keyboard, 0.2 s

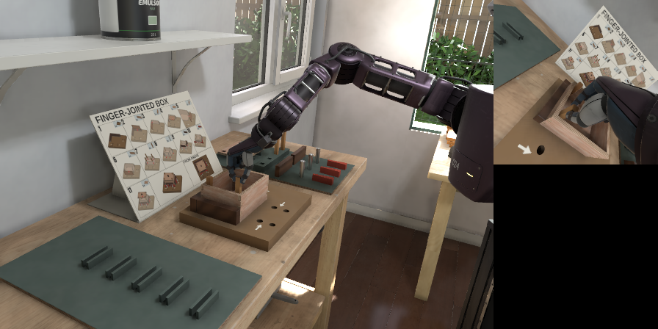R 1 406 931, -1 100 -2, -89 0 46, 2, tips 13 30 104, 13 51 105, 6 38 52, -8 36 47, -18 35 42. Base. Camera 549, 2 37 93, 100 -5 0

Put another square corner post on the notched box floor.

> f5 s1 x2
